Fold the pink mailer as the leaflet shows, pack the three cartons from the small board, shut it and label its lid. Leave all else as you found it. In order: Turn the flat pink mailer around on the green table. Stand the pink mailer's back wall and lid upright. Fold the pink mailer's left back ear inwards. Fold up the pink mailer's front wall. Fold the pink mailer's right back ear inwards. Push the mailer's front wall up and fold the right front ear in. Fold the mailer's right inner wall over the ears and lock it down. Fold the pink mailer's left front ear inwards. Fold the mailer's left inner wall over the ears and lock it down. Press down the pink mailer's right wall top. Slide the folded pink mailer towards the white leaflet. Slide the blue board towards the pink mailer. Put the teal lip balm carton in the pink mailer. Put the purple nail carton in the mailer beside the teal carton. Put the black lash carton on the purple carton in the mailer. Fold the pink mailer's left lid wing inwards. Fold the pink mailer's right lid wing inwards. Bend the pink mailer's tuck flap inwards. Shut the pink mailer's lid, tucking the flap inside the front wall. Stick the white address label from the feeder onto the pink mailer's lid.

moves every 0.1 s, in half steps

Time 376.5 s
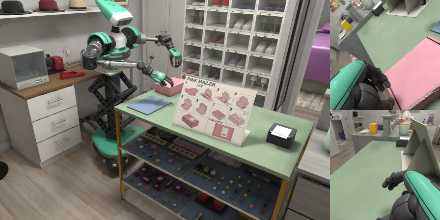C526 R509652663550578536573483434072t515502626i524587626m506592625r490540566l479539560e382614653 L523646745502600496434504575018t515470624i521437625m504437625r488436621l472434609e499614847

R469482519466502495500i500489500m500488500 L491506557495520498500i500501500m500501500r500503500
R471480518466502495500t500504499i500488500m500488500 L493506556496520497500t500494498i500505499m500502499
R470480520464502496500t500508499i500488500m500488500 L494506557496518497500t500498500i500501500m500501500
R471480522464502496500t500509500i500488500m500488500 L492506558495518498500t500495498i500504499m500502499
R471482522464502496500t500510500i500494500m500488500 L492506558495518498500t501491497i499505498m500503499
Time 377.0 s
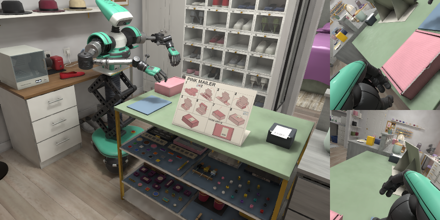C526 R501647667554583509571460442044t515511625i524569626m506573625r490540566l479539560e375613653 L521647759504600491448509585010t515465623i521441625m504439625r488438621l472436609e490613865

R470482520464502496500t500511500i500496500m500495500 L494506557494518497500t500502500i500499500m500500501
R470482520464502496500t500511500m500495500 L493506556495520496500t499504502m500499501
R470482520466502495500t500511500 L493506556496520497500
R470484520466502495500t500507499i499495499m500494499r500500499l500500499 L491506557495520498500
R470484520464502496500t500502500i500500499m500499500r500501500 L494506557495518498500
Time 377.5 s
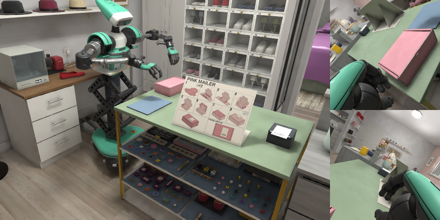C526 R493642671558579481567440456024t515526624i523564625m506564625r490540566l479539560e371614653 L519649774505599486463515592014t515467625i521439625m504439625r488438621l472436609e477608880

R470484520465502498500t500502500i500501500r500501500 L494506557495518498500
R477486517474502498500r500500501 L495504546496514497500
R489494508486502499500 L497502524499508498500
hold
L501502497
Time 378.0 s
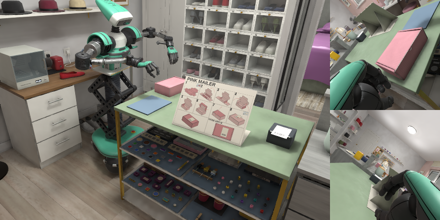C526 R489640673559574468566433465024t515527625i524567625m506566625r490540567l479539559e370614653 L518649781506598483471518594014t515467625i521439625m504439625r488438621l472436609e469604886

hold
hold
hold
R498498501 L498498501
hold
hold
